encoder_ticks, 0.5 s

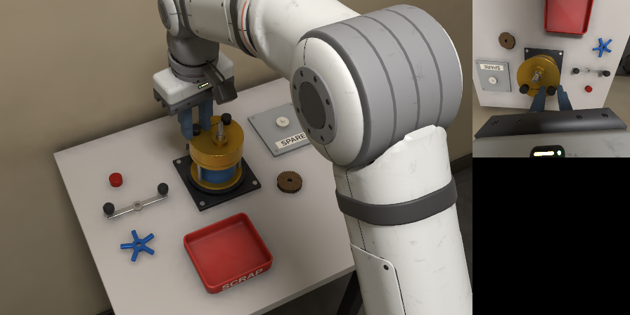R joints 0 33 88 0 60 169, 647 -2 119, 0 0 -100, -18 98 0, 23. Torso joints 368. Camera 92 220 763, 56 -30 -77, -44 -90 3
2050,2418,3044,2048,2729,3976,23,368

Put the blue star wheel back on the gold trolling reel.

2009,2364,3081,2046,2746,3547,66,368
